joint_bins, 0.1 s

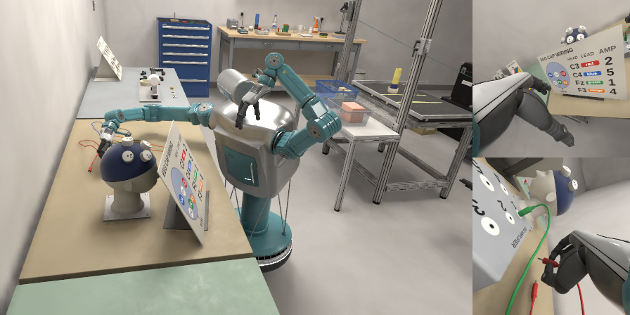R joints 86 70 -49 94 105 -38 -49, 712 -347 62, 58 11 -81, 50 74 45, 2, tips 18 34 106, 19 57 108, 7 45 63. L joints 167 45 -69 108 111 -115 70, 428 194 326, 0 0 -100, -100 0 0, 96, tips 15 12 123, 21 -106 124, 4 -106 125. Torso joints 33. Base. Camera 1441 915 793, -72 -54 -45, -63 77 8

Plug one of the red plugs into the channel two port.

128 130 129 135 125 127 122 1 128 128 128 128 128 128 128 128 128 128 128 128 128 128 128 128 255 128 128 128 128 128 128 128 128 128 128 128 128 128
